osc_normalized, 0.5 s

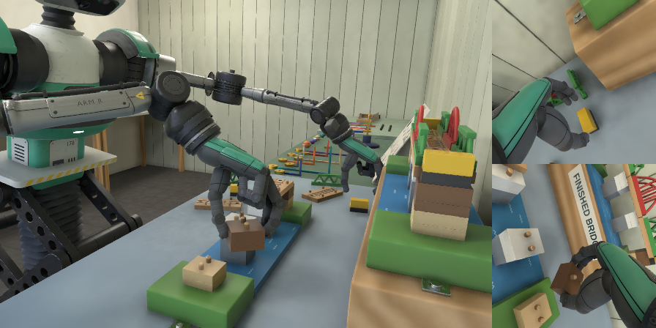R 575 -143 115, 21 -27 -94, 81 58 2, 45, tips 15 16 124, 24 76 125, 7 76 125, -10 42 56, -22 42 51. L 694 330 61, 1 1 -100, -98 -18 -1, 59, tips 15 -10 124, 24 -84 126, 6 -84 125, -9 -40 66, -21 -39 60. Base. Camera 770 -601 331, -38 89 -23, 92 40 2

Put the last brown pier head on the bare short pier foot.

[-0.166, -0.129, 0.009, -0.005, 0.004, -0.560, 0.36, 0.000, 0.000, 0.000, 0.000, 0.000, 0.000, 0.000, 0.000, 0.000, 0.000, 0.000, 0.000, 0.000, 0.000, 0.000, 0.000, 0.000, 0.000, 0.000, 0.000, 0.000, -0.23, 0.000, 0.000, 0.000, 0.000, 0.000, 0.000, 0.000, 0.000, 0.000, 0.000, 0.000, 0.000, 0.000, 0.000, 0.000, 0.000, 0.000, 0.000]
